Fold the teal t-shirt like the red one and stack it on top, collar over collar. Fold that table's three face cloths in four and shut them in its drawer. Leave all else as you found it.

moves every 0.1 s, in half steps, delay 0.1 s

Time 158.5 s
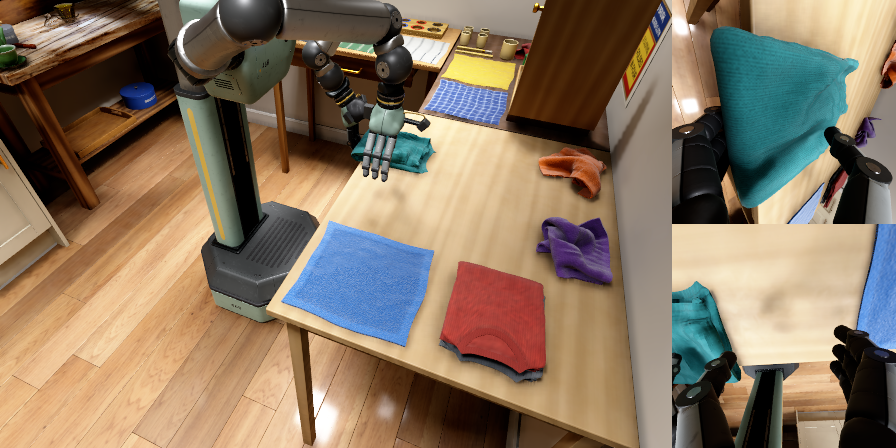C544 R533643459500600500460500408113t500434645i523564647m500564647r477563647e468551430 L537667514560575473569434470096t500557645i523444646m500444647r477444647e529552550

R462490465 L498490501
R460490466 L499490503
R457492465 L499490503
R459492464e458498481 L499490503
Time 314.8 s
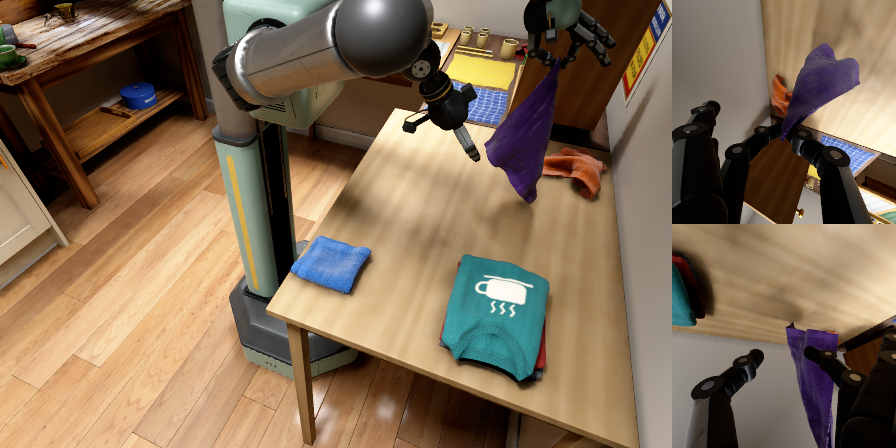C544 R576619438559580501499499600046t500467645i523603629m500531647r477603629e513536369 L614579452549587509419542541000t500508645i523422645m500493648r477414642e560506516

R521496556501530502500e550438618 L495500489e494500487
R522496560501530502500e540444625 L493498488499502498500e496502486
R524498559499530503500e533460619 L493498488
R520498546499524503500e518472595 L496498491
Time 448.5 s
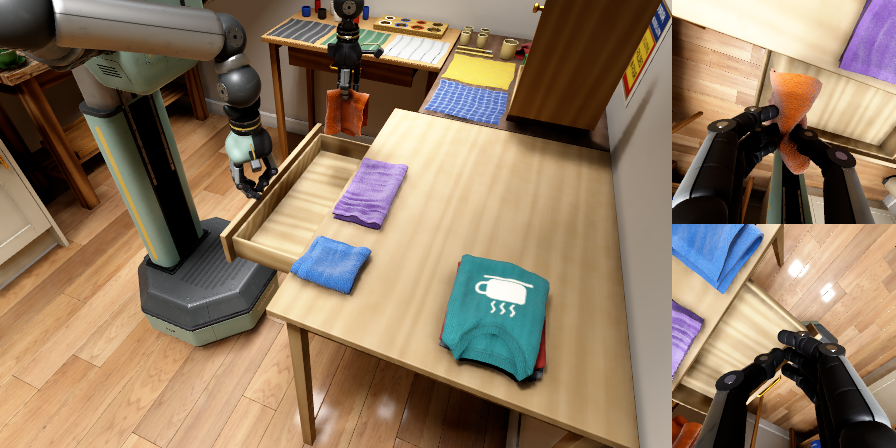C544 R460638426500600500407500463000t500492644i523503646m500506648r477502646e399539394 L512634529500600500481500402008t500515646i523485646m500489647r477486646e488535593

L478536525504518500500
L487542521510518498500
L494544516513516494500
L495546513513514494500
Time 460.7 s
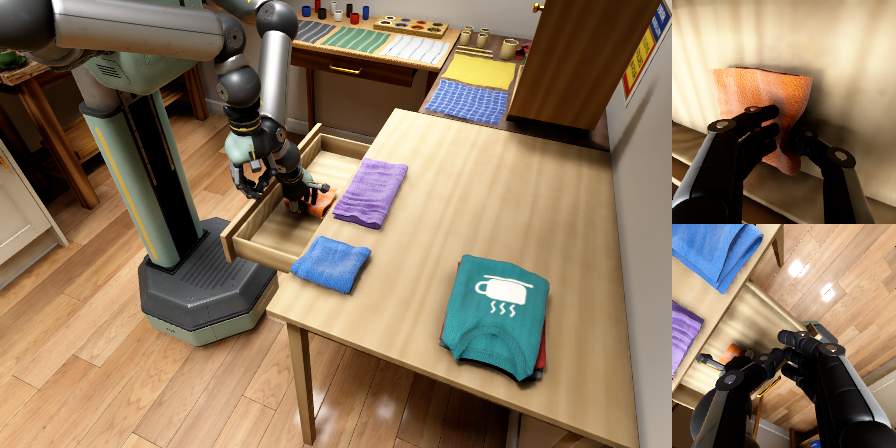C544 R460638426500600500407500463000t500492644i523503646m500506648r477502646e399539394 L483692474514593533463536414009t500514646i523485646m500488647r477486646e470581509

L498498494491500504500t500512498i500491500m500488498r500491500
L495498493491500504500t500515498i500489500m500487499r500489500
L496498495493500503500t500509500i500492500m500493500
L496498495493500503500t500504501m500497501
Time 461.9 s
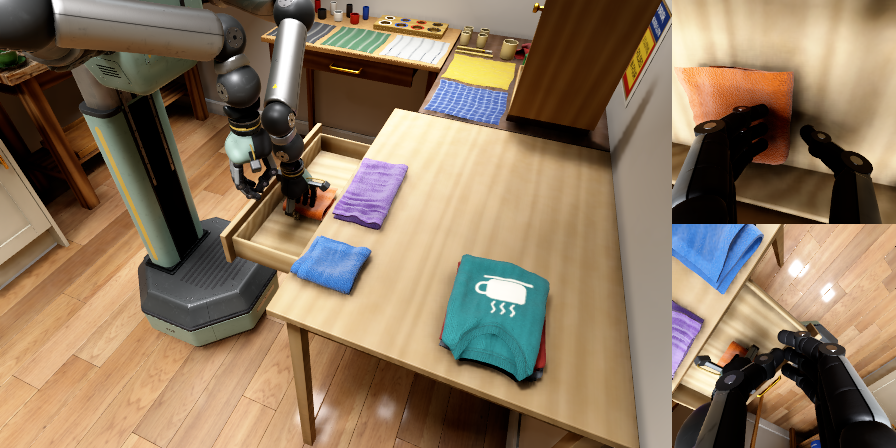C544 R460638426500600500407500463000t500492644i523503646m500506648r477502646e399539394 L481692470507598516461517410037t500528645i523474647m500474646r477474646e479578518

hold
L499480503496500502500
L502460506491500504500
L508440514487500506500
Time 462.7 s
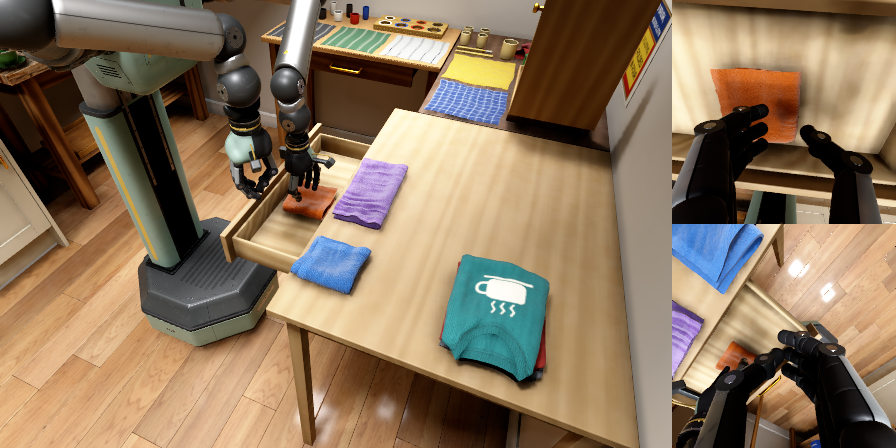C544 R460638426500600500407500463000t500492644i523503646m500506648r477502646e399539394 L483678473503600507460508409037t500528645i523474647m500474646r477474646e488567533

L534444559495500504500
L534446559495500504500
L534448557494500502500
L527458547
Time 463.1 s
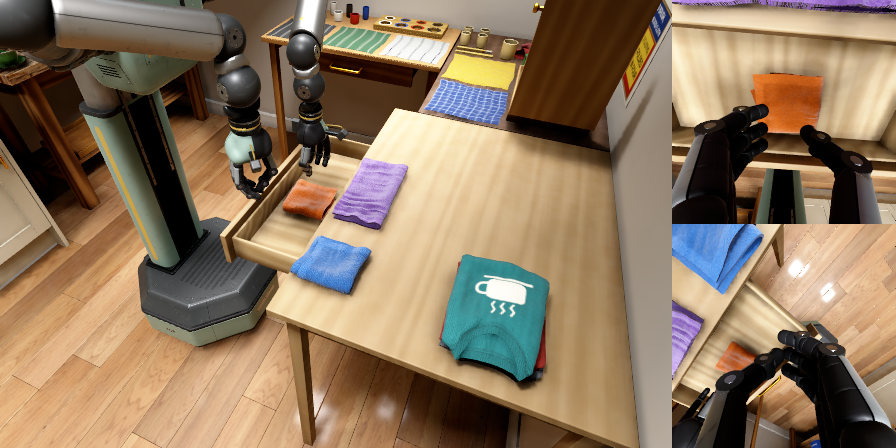C544 R460638426500600500407500463000t500492644i523503646m500506648r477502646e399539394 L491664486501600502460502408037t500528645i523474647m500474646r477474646e495558550

L516470532
L507484517500500500500
hold
hold
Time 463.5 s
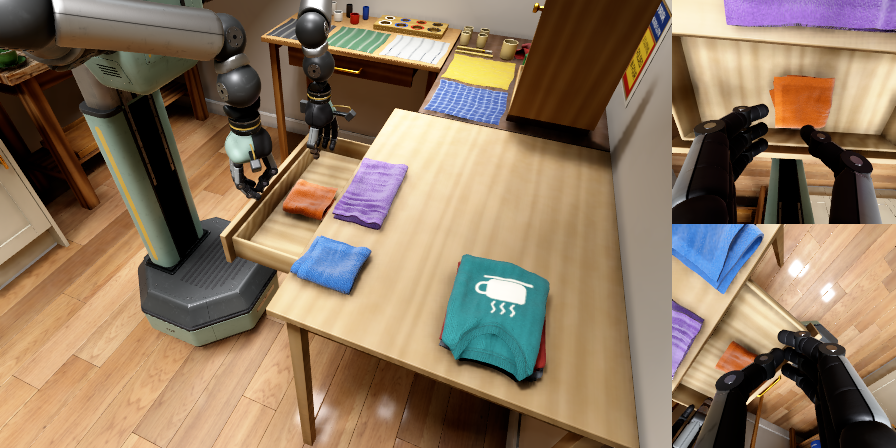C544 R460638426500600500407500463000t500492644i523503646m500506648r477502646e399539394 L495658493500600500460500408037t500528645i523474647m500474646r477474646e496554560

hold
L513492499t500502500i500498500m500498500r500497500
L526486495t500506500i500494500m500494500r500494500
L542484491t500509500i500491500m500491500r500491500
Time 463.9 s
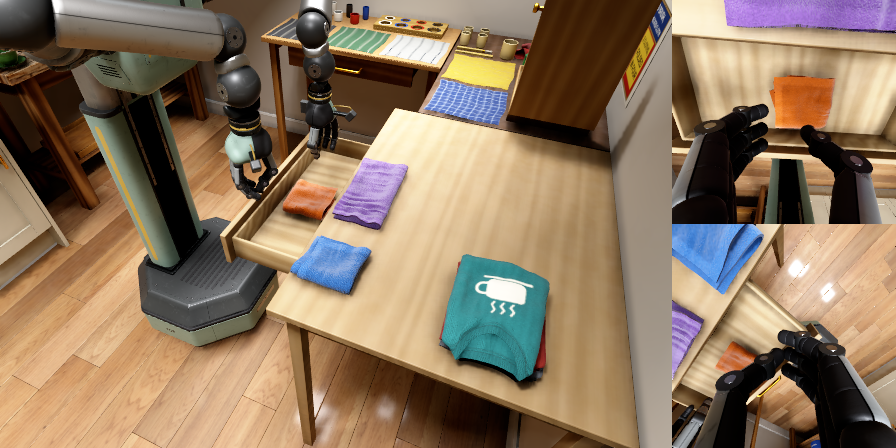C544 R460638426500600500407500463000t500492644i523503646m500506648r477502646e399539394 L496657493500600500460500408037t500528645i523474647m500473646r477474646e496554560

L551486487t500509500i500491500m500491500r500491500e494492481
L555488481
L555492476
L554498474
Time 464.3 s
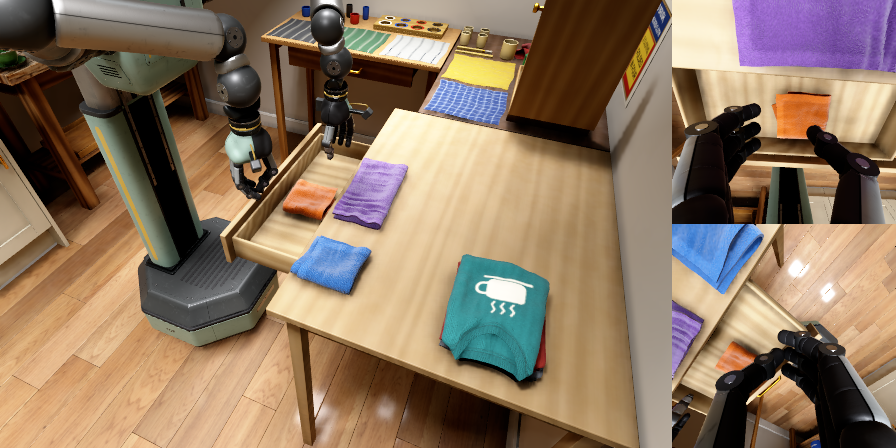C544 R460638426500600500407500463000t500492644i523503646m500506648r477502646e399539394 L507654490500600500460500408054t500537645i523465647m500464646r477464646e495552557

L552502473
L552504473500500500500
L552506473
L550510474
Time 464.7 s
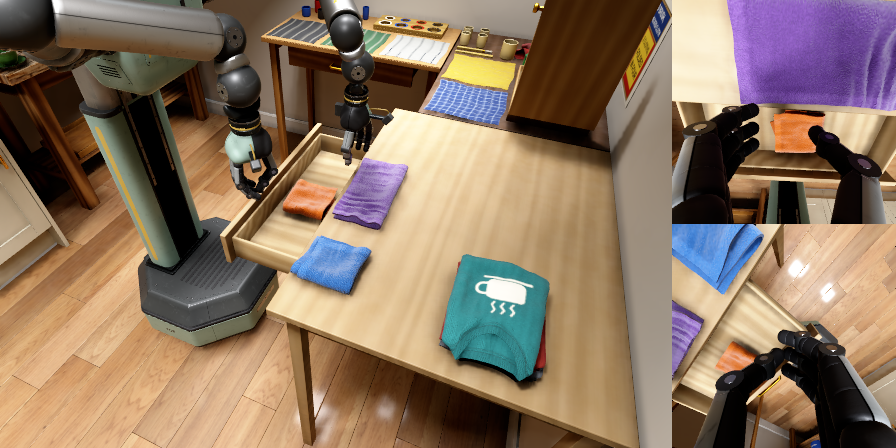C544 R460638426500600500407500463000t500492644i523503646m500506648r477502646e399539394 L519655484500600500460500408057t500538645i523463647m500463646r477463646e493554548

L549512472
L547518473
L542524477
L528524484
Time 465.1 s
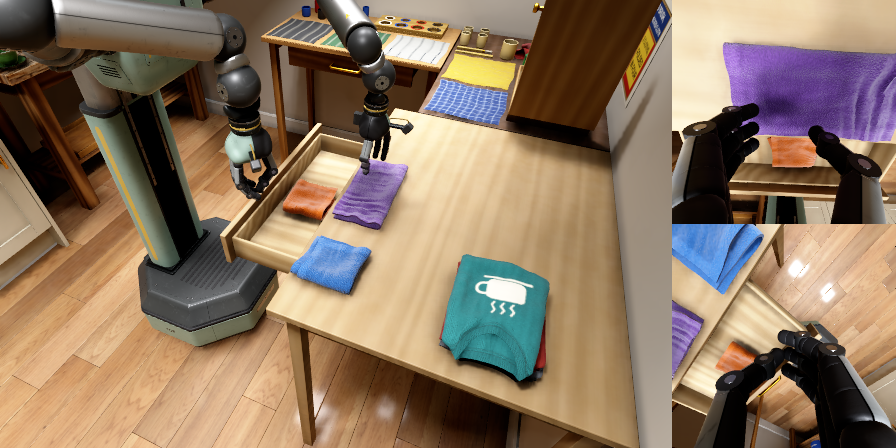C544 R460638426500600500407500463000t500492644i523503646m500506648r477502646e399539394 L530658477500600500460500408057t500538645i523463647m500463646r477463646e489560535

L514520492
L504512498
hold
hold
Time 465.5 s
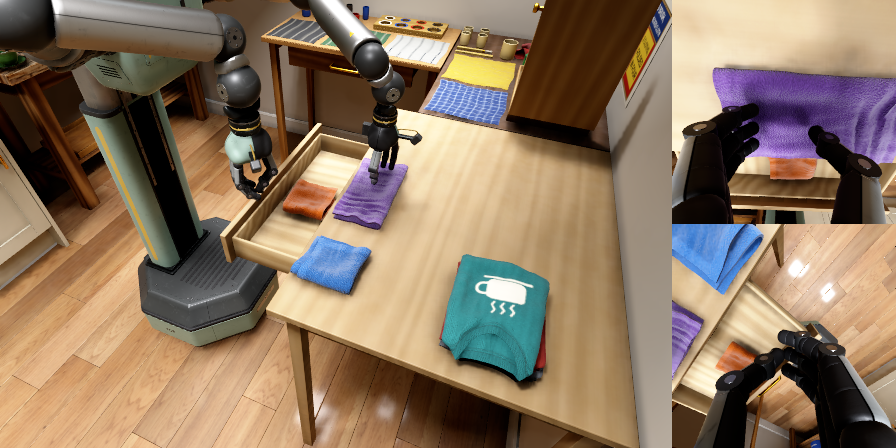C544 R460638425500600500407500463000t500492644i523503646m500506648r477502646e399539394 L535662474500600500460500408057t500538645i523463647m500463646r477463646e486566529

hold
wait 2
L496498506
hold
hold
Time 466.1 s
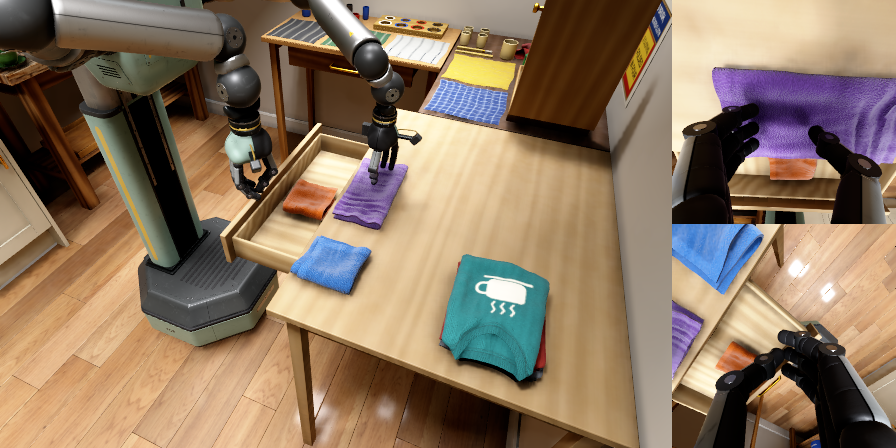C544 R460638425500600500407500463000t500492644i523503646m500506648r477502646e399539394 L535662474500600500460500408057t500538645i523463647m500463646r477463646e486566529

hold
L497504503
L495508504
L496514506
L496516506
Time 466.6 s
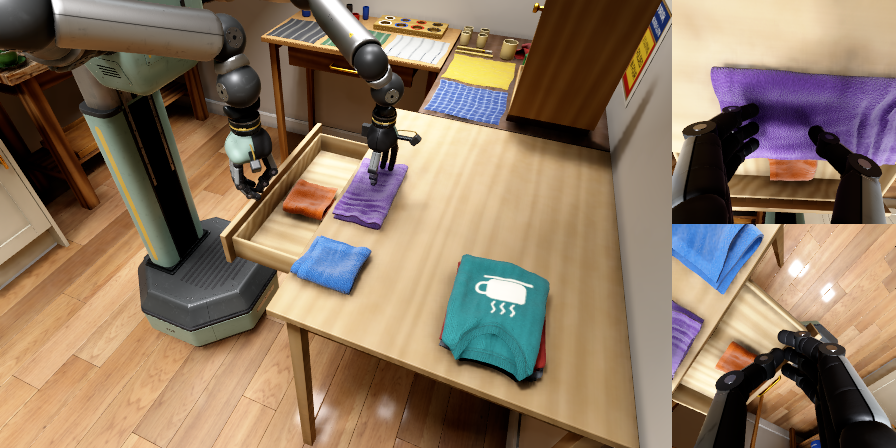C544 R460638425500600500407500463000t500492644i523503646m500506648r477502646e399539394 L534663474500600500460500408057t500538645i523463647m500463646r477463646e486567529

L496514506
L495508504
hold
hold
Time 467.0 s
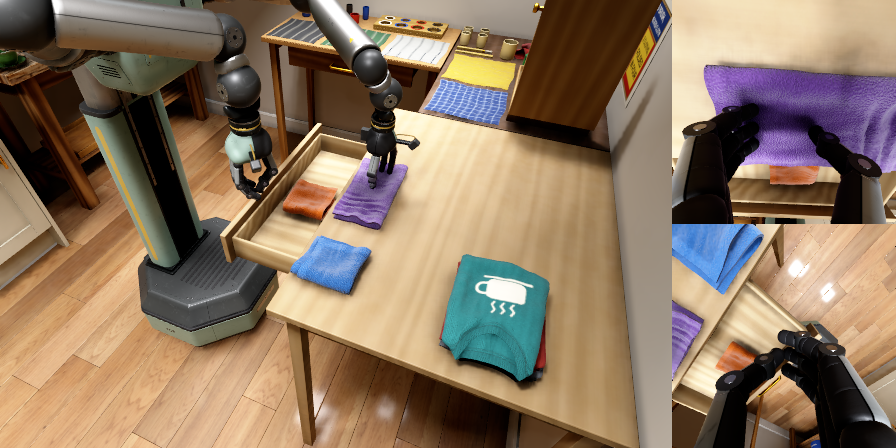C544 R460638426500600500407500463000t500492644i523503646m500506648r477502646e399539394 L534666475500600500460500408057t500538645i523463647m500463646r477463646e487568529

hold
hold
L497500503
hold
L497502503
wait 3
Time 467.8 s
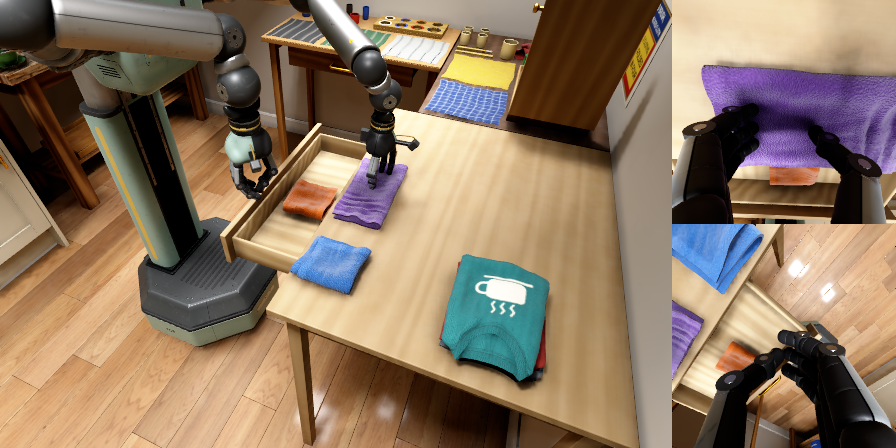C544 R460638426500600500407500463000t500492644i523503646m500506648r477502646e399539394 L534667475500600500460500408057t500538645i523463647m500463646r477463646e487569529

L500500504498496501500t500501500
L502500504498490501500
L502500506500486500500
L502500506500480500500t500501501r500500501
L504502505500476500500
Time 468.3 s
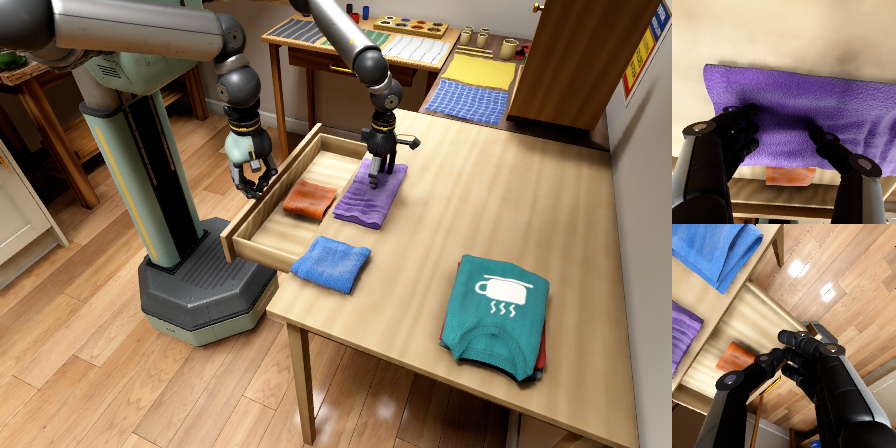C544 R460638426500600500407500463000t500492644i523503646m500506648r477502646e399539394 L535667475500600500465500406057t500538645i523464646m500463646r477463646e487569529

L505502507501476502500
L505500507501476502500i500499500
L504500505500476500500m500499501
L502502506500476500500i500498501
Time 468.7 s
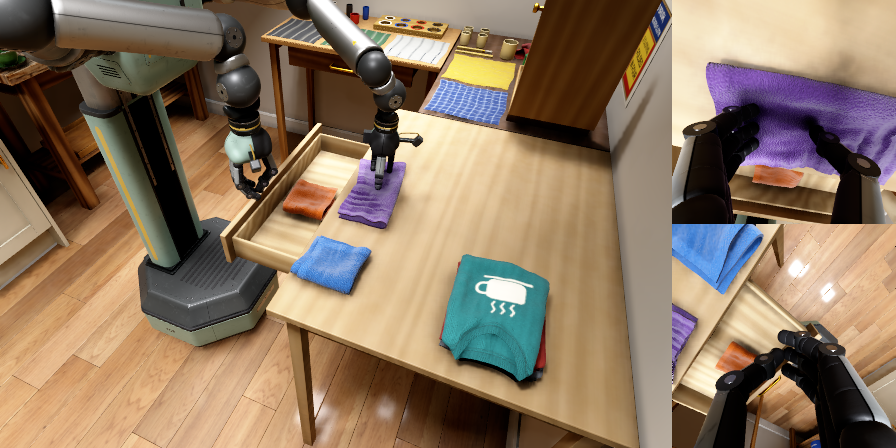C544 R460638426500600500407500463000t500492644i523503646m500506648r477502646e399539394 L536667475499600500483500401058t500539645i523464646m500464646r477463647e485572527

L501502508500476500500
L501500508500474500500r500500499
L501500508500474500500i500498500
L500502509500476500500t500501500m500499500
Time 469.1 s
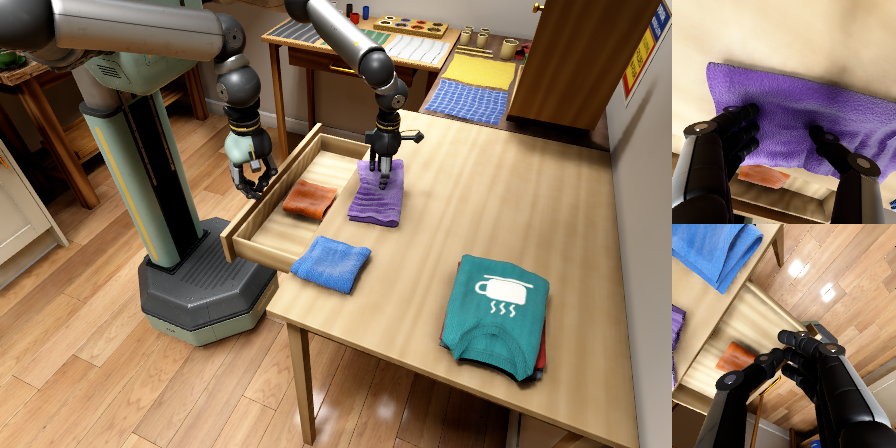C544 R460638426500600500407500463000t500492644i523503646m500506648r477502646e399539394 L537667476499600500498500400057t500539645i523463647m500464647r477463647e485574526

L500502509499476498500
L498500512499474498500t500500499r500501500
L498500512498476501500
L498502510498476501500m500498500
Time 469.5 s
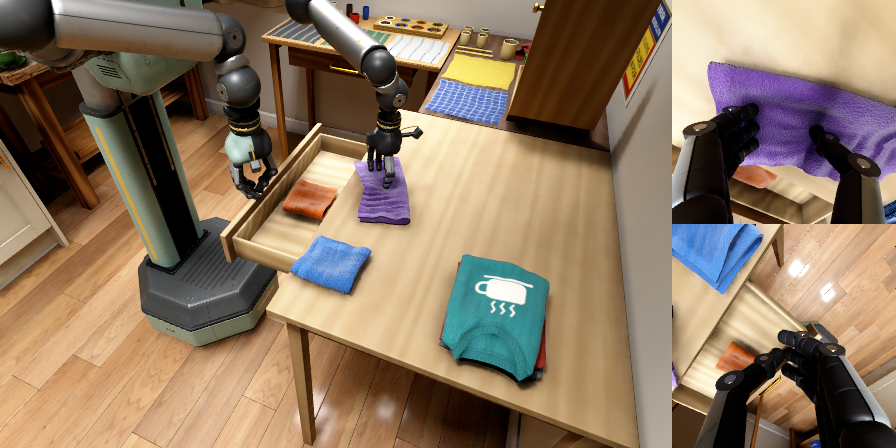C544 R460638425500600500407500463000t500492644i523503646m500506648r477502646e399539394 L538667477500600500519500402057t500539645i523463647m500464647r477463646e486574528

L496502511500476500500i500498500
L496500511500476500500
L496500511500476500500
L496500511500474500500t500501500r500500501
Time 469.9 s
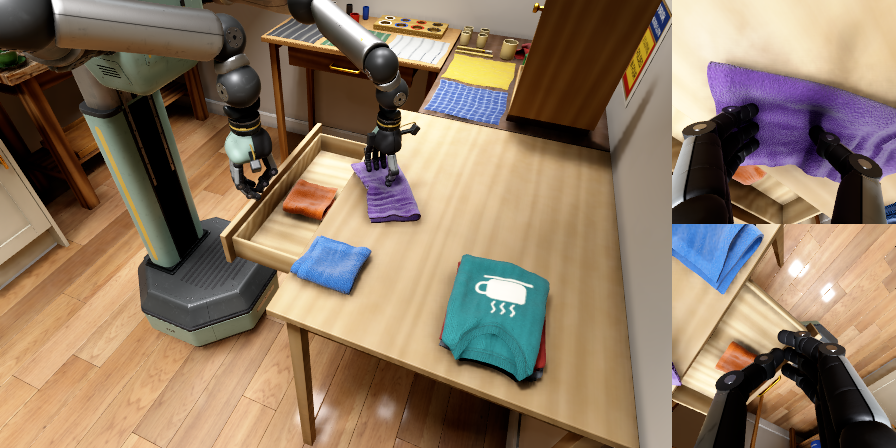C544 R460638425500600500407500463000t500492644i523503646m500506648r477502646e399539394 L538667478500600500536500407058t500538644i523463647m500463647r477463646e487575529

L494500511500474500500
L494500511500476500500
L494500511500476500500i500499500m500499499
L493500509500476500500t500501501
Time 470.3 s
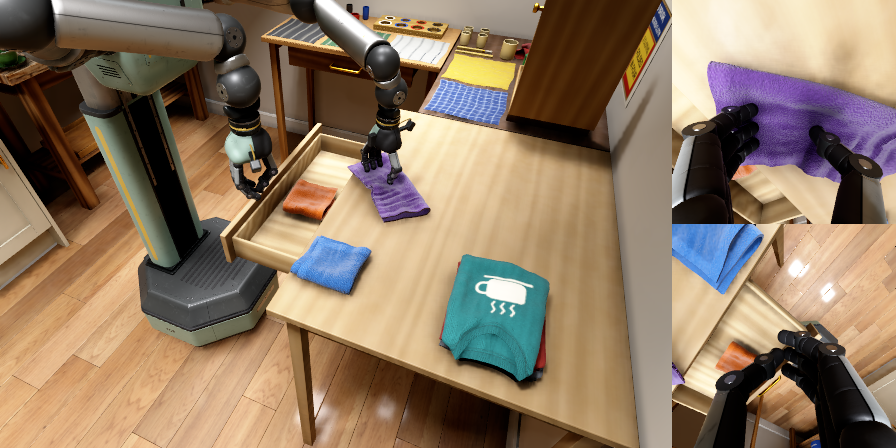C544 R460638426500600500407500463000t500492644i523503646m500506648r477502646e399539394 L537667479500600500553500415058t500539644i523463647m500463647r477463647e488575531

L493500509500476500500
L491500510500476500500m500499500
L491500510500474500500
L490502511500476500500i500499500
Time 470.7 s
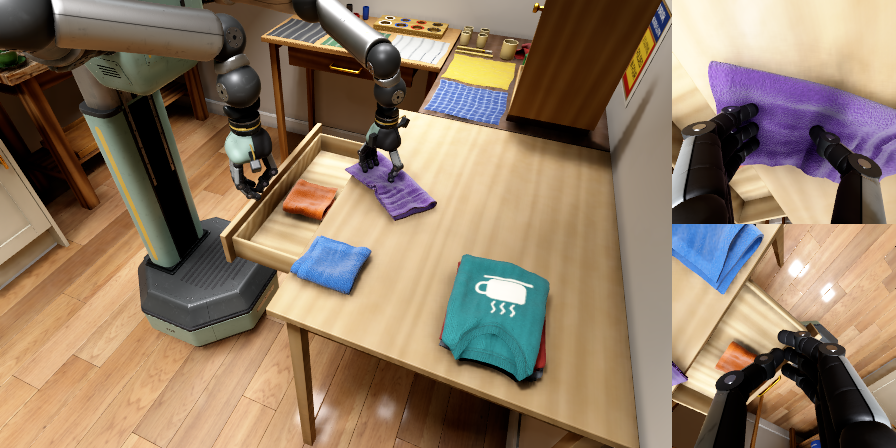C544 R460638425500600500407500463000t500492644i523503646m500506648r477502646e399539394 L536667481500600500567500426058t500539645i523463647m500463646r477463647e489575534

L488500512500476500500m500499501r500499499
L486500513500476500500t500499500
L487502515500476500500
L486500513500476500500
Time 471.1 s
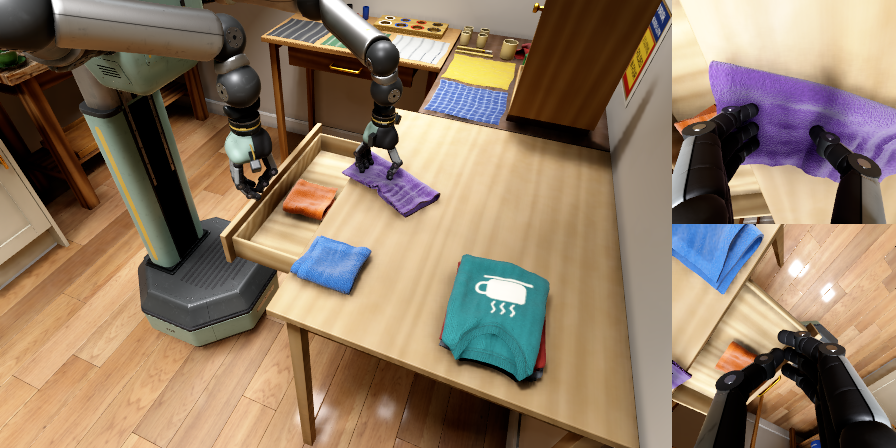C544 R460638426500600500407500463000t500492644i523503646m500506648r477502646e399539394 L534667482500600500580500440058t500539645i523463646m500463646r477463646e492576539

L485500511498474501500
L485500511500478500500
L490500511500484500500
L492502506500490500500
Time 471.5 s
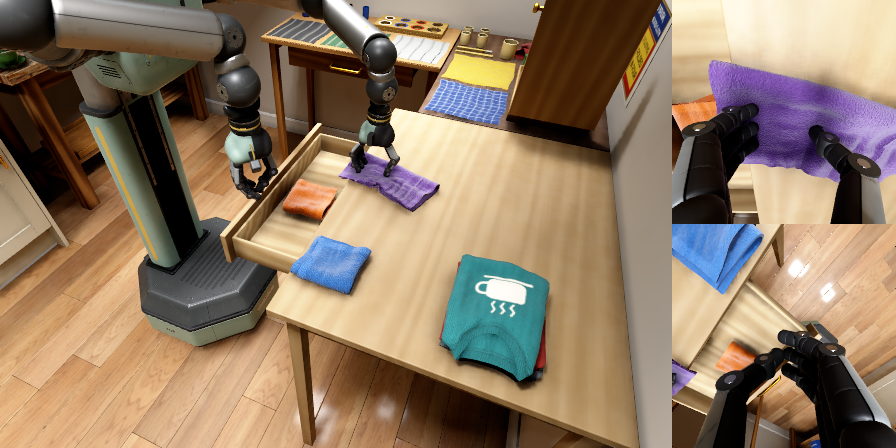C544 R460638426500600500407500463000t500492644i523503646m500506648r477502646e399539394 L532667484500600500589500455058t500539645i523463646m500463647r477463646e494576544

Lr500500501
L497500503
hold
Lt500500499
L497498503t500504499i500495500m500495500r500496500
L497490503499500498500t500507499i500492500m500492500r500492500
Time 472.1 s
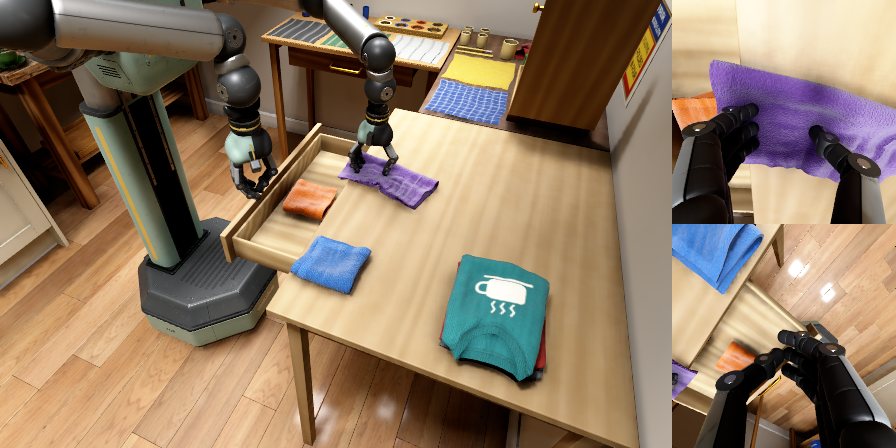C544 R460638426500600500407500463000t500492644i523503646m500506648r477502646e399539394 L531667485500600500591500459058t500539645i523463646m500463647r477463647e494576545

L497482503498502496500t500508500i500491501m500491501r500491500e503482507
L497474503496502495500i500494500m500494500r500494500e505470515
L493470505496500491500t500502501i500499500m500499500r500499500e509466525
L490472507494500487500i500502500m500502500r500501500e511470535
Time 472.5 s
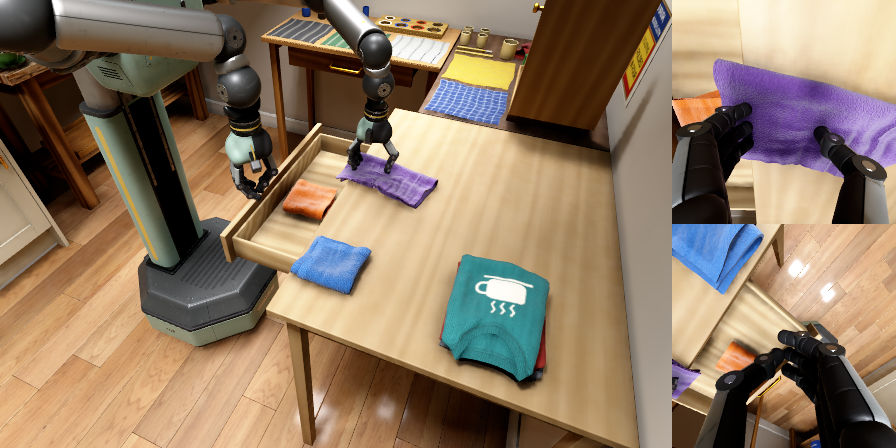C544 R460638426500600500407500463000t500492644i523503646m500506648r477502646e399539394 L531664485502600499591498458072t500545645i523455647m500455647r477455647e495573548

L482482510492502486500t500499500m500502500r500502500e511482545
L479488511490502482500i500502500
L473496514489502481500
L471494513489502481500
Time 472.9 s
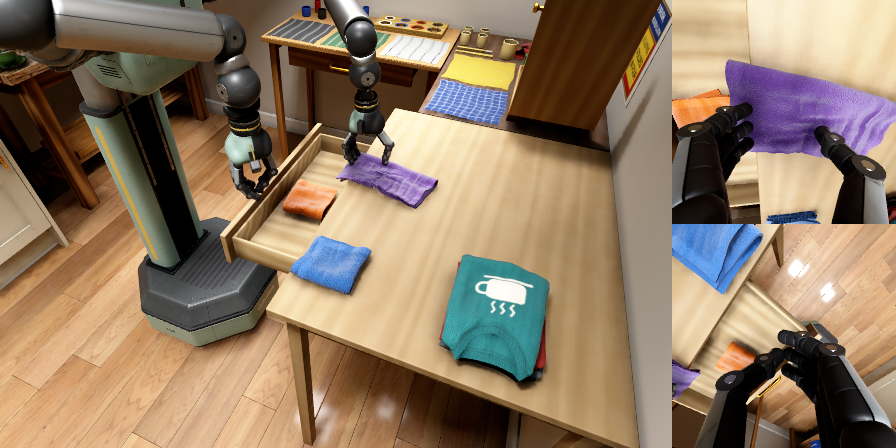C544 R460638426500600500407500463000t500492644i523503646m500506648r477502646e399539394 L528660486513599494590486458071t500545645i523456647m500456647r477456647e498568558

L470496515491502484500
L470496515492502486500
L470498515493502483500
L471500513492502482500
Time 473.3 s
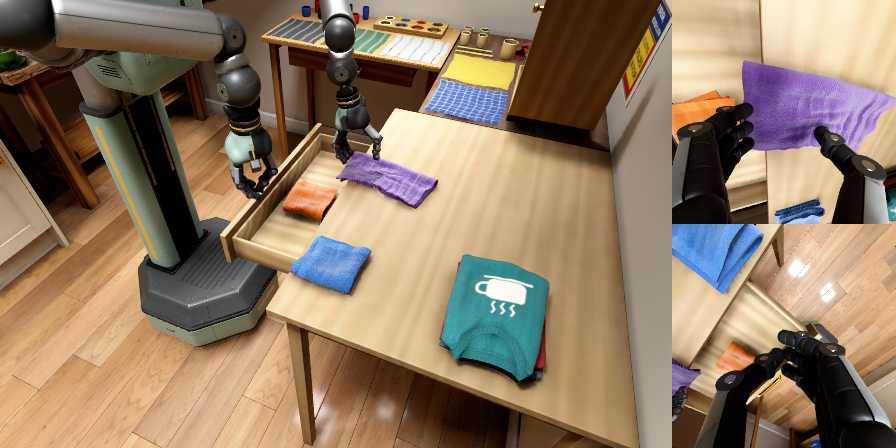C544 R460638426500600500407500463000t500492644i523503646m500506648r477502646e399539394 L522660489525596486586471458070t500545645i523457647m500456647r477457647e499568568

L472502512489502481500
L475504513489502479500
L481510511489502479500e502526521
L483518507489504481500
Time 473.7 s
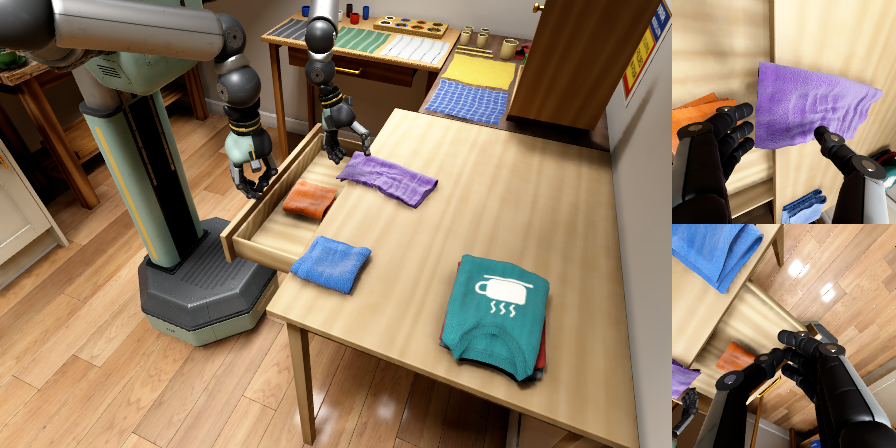C544 R460638426500600500407500463000t500492644i523503646m500506648r477502646e399539394 L517660491539590479580456460070t500545645i523457647m500456647r477457647e499569574

L487526506490502482500
L491526504493502483500
L491528504494502485500
L494528502492502486500
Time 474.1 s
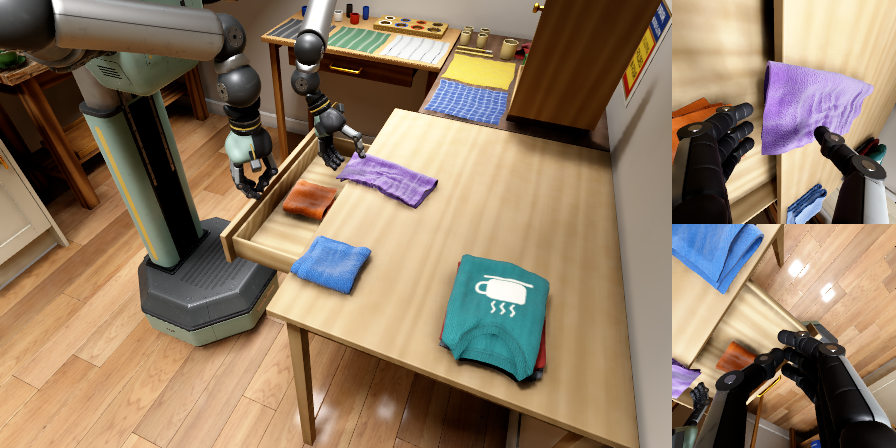C544 R460638426500600500407500463000t500492644i523503646m500506648r477502646e399539394 L514665492550582473572443461070t500545645i523457647m500456647r477457647e499575576

L499528503493500490500
L504526500498500494500
L508524494
L516516491
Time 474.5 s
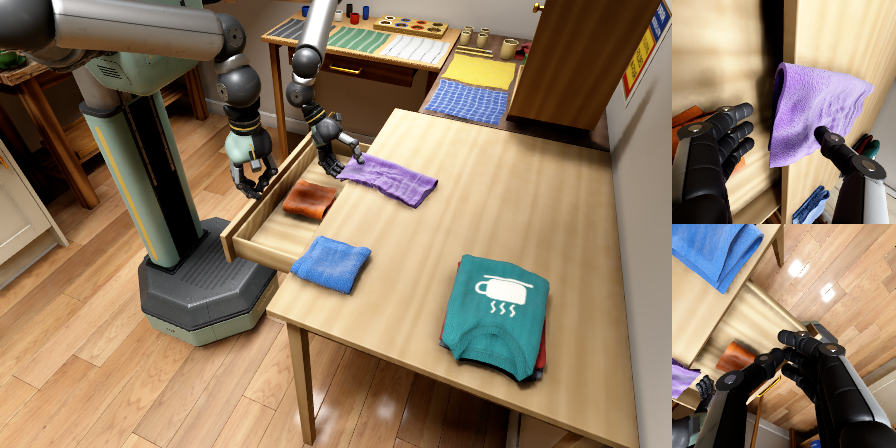C544 R460638426500600500407500463000t500492644i523503646m500506648r477502646e399539394 L514672492556577469567436463070t500545645i523457647m500456647r477457647e499580577

L519510489
L523502488
L523498488
L523496488
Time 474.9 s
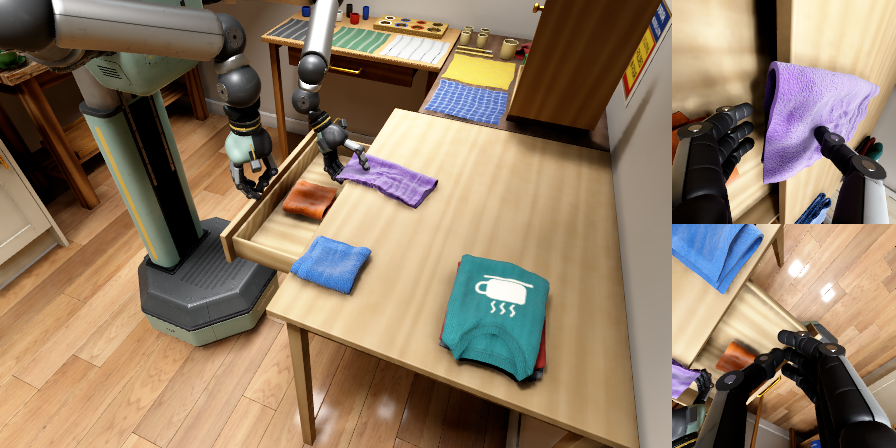C544 R460638426500600500407500463000t500492644i523503646m500506648r477502646e399539394 L519674489556577469567436463070t500545645i523457647m500456647r477457647e499582576

L519490489
L509478496
L503470501
L499468503e500480500
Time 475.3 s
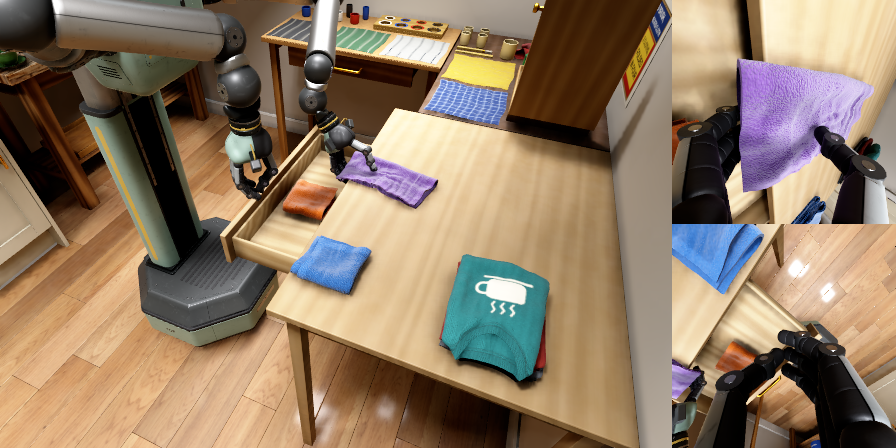C544 R460638426500600500407500463000t500492644i523503646m500506648r477502646e399539394 L523673487556577469567436463070t500545645i523457647m500456647r477457647e499581575

L498472501
L498480501
L498486501
hold
